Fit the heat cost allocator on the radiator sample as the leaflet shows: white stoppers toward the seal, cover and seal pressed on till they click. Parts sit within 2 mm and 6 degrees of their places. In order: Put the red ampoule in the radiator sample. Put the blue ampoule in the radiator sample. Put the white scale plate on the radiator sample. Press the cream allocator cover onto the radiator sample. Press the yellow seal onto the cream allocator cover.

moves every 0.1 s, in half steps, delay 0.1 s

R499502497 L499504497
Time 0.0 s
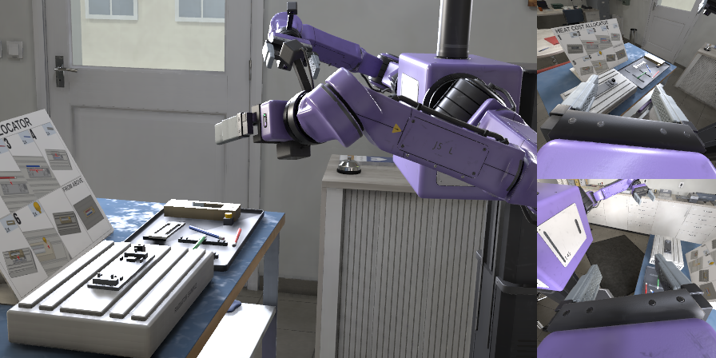C514 R514538669507532406404477485094e581546753 L494549517448531580585511551094e599562488

B500500495
B500500482
L497502498 B500500463
B501500446
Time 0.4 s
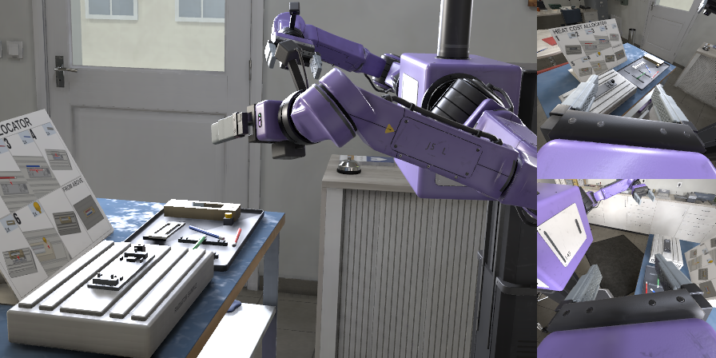C514 R516538671505532405403477487094e583546754 L492550520450531581587511549094e598562488

B501500435
R502502516 L499494516 B501500430
R501504523 B500500430
L503496514 B500500436
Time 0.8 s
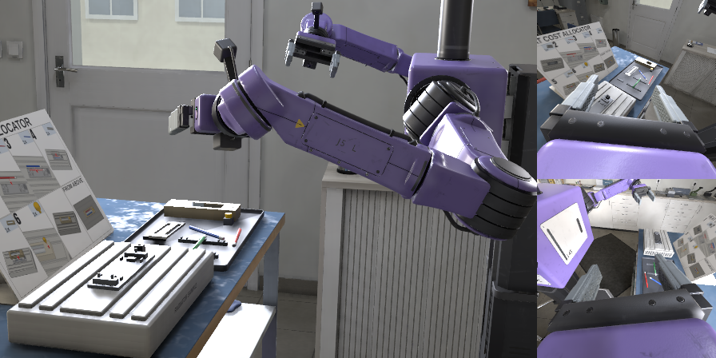C514 R526538686487532406403477506094e607548755 L474550541466531589594510532094e575562491

B499500446
L499504487 B499500461
B499500479
L499500497
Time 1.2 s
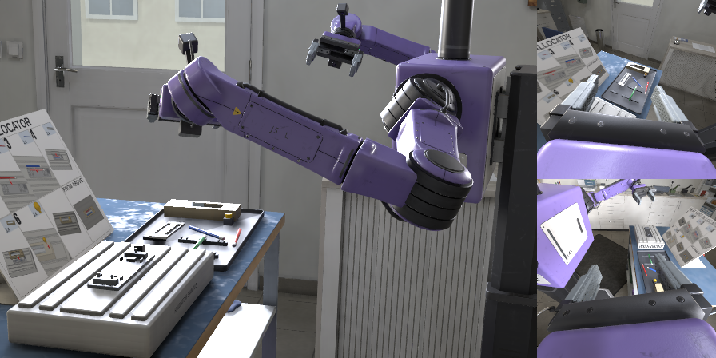C514 R537538696474532409405477519094e629548752 L465550560479531593598511518094e555562497

R498502503
hold
L501500496
hold
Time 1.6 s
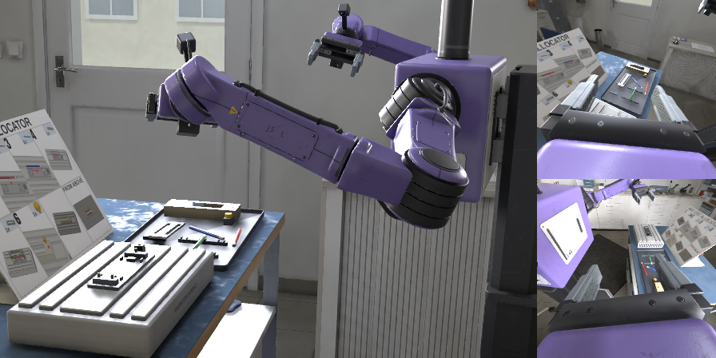C514 R537538697474532409405477520094e631548752 L465550561479531593598511518094e554562497

hold
hold
L501506513500500500490
L500514524501498498480
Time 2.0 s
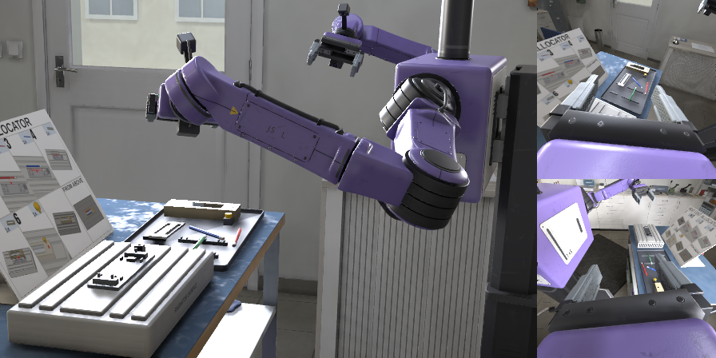C514 R537538696474532409405477519094e630548752 L465550561479531593598511518086e554562497

L499528548
L501540570502494497490
L500554599501494496500
L501564619501492496489
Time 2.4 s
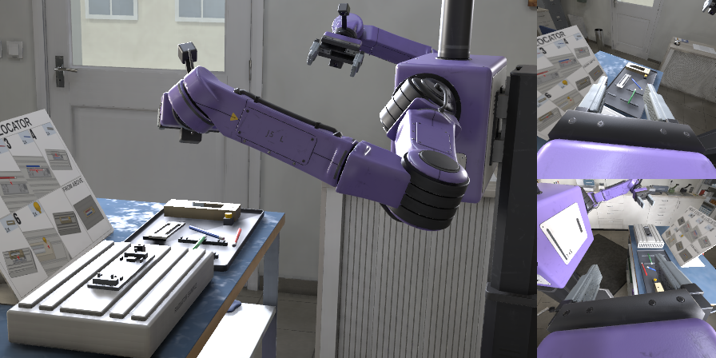C514 R537538696474532409405477519094e630548752 L465556571478531593597509521064e554562497

L502570632502492494500
L502574636503490495490
L501576638503490495500
L501578638503490495493
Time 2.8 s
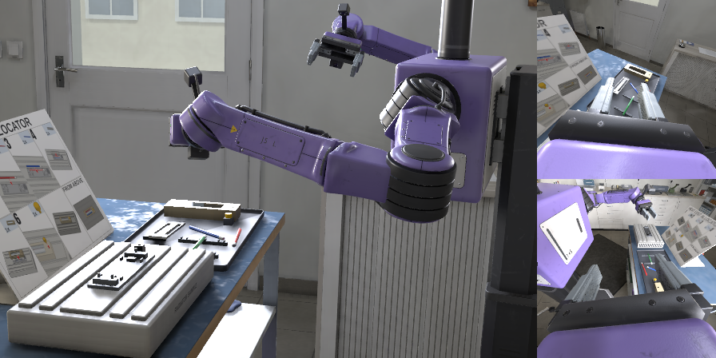C514 R537538696474532409405477519094e630548752 L465566591475530592597506524043e551560497

L503576638503490495500
L503574635503490495500
L503566620503492495500
L501558602502492497500
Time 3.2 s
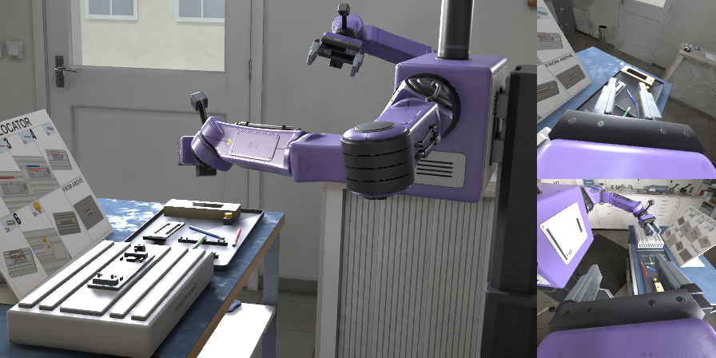C514 R537538696474532409405477519094e630548752 L465580616471529591596502529036e533551502

L500546575
L501534552499494497500
L500520529
hold
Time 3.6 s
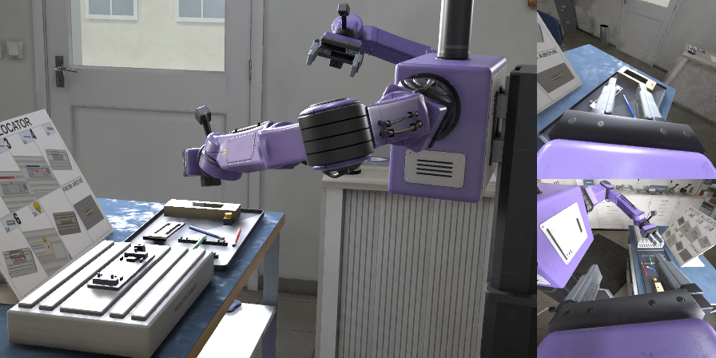C514 R537539696474532409405477519094e630548752 L465586626469529591595500532036e524546507

hold
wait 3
L497498501
L493496503501498503500
L487494505501496506500
